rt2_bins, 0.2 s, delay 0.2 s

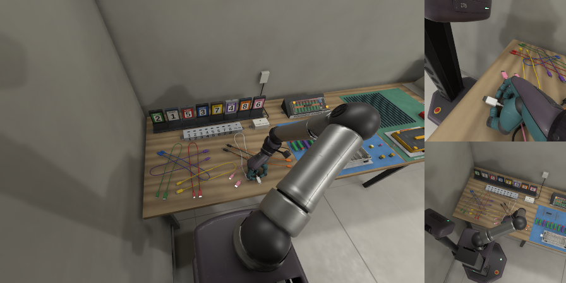R 328 -148 -3, -41 -5 -91, -12 99 0, 12, tips 17 28 106, 17 66 108, 6 44 75, -10 40 66, -21 39 60. Base. Camera 15 137 766, 60 -12 -79, -19 -98 0

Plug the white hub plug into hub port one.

0 128 128 128 128 128 128 236 127 132 128 128 124 127 128 128 128 128 128 128 128 128 128 128 128 128
